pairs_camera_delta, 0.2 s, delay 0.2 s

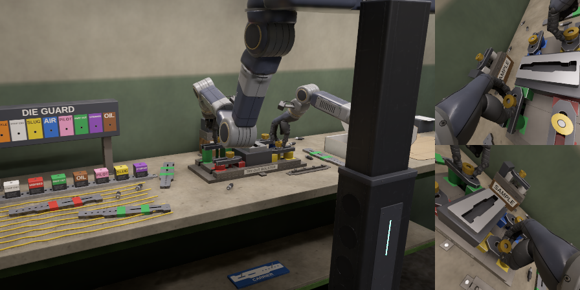R 247 -9 1577, -1 96 26, -58 -22 78, 22, tips 14 28 124, 24 66 126, 6 64 124, -10 41 57, -21 40 52. L -2 -26 1559, -1 96 27, -28 26 -92, 23, tips 16 -28 124, 23 -66 126, 6 -65 125, -10 -41 57, -22 -41 52. Base. Camera 518, 1 -96 -27

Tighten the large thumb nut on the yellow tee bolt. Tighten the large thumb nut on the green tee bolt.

R: position x=-1 y=+0 z=+0 rotation rx=-0.1 ry=+40.6 rz=+10.9 grip=-15 thumb thumb_x=+4 thumb_y=+19 thumb_z=-6 index index_x=-2 index_y=-11 index_z=-3 middle middle_x=+0 middle_y=-7 middle_z=-3 ring ring_x=+0 ring_y=+2 ring_z=-1 little little_x=+0 little_y=+1 little_z=-1 | L: position x=-1 y=+0 z=+1 rotation rx=-0.5 ry=+41.6 rz=+11.3 grip=-15 thumb thumb_x=+1 thumb_y=-20 thumb_z=-7 index index_x=-1 index_y=+12 index_z=-3 middle middle_x=+0 middle_y=+8 middle_z=-3 ring ring_x=-1 ring_y=-1 ring_z=-1 little little_x=+0 little_y=+0 little_z=+0
